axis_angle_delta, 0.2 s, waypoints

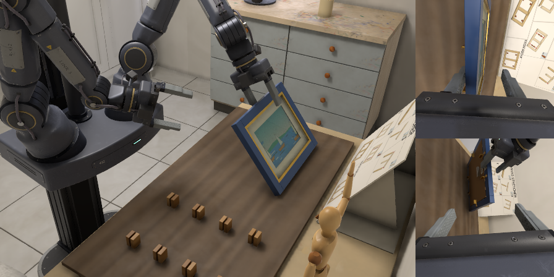R 373 60 219, 69 66 -28, 34 4 94, 110. L 506 270 195, 56 6 -83, 82 10 56, 63. Base. Camera 1031 -652 794, -52 64 -56, 78 63 1

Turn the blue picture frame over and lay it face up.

right position: 0.0 0.0 0.0; rotation: 0.82 -0.42 -0.39 0.1
left position: 0.0 0.0 0.0; gripper: 8.8
base: 0.0 0.0 0.0
